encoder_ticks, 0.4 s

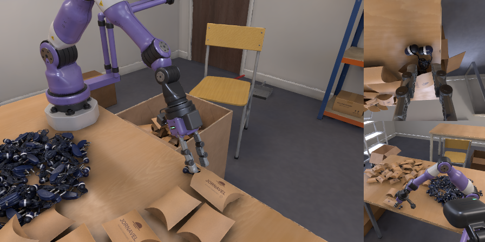R joints -16 36 101 11 14 16, 436 73 782, 50 -5 -86, 10 99 0, 22. Camera 715 -288 1171, -58 63 -52, 73 68 1
1869,2461,3201,2173,2203,2234,22

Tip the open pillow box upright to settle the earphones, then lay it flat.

1875,2437,3225,2182,2155,2228,67
